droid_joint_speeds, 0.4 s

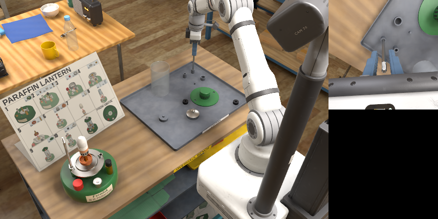R joints 23 49 74 0 58 -68, 666 -252 132, -1 0 -100, -71 70 1, 22. Torso joints 559. Base. Camera -321 721 1074, 56 -45 -69, -63 -78 0

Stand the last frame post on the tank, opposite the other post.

[0.00, 0.07, 0.01, 0.00, -0.08, 0.00, 0.80, 0.000, 0.000, 0.000, 0.000]
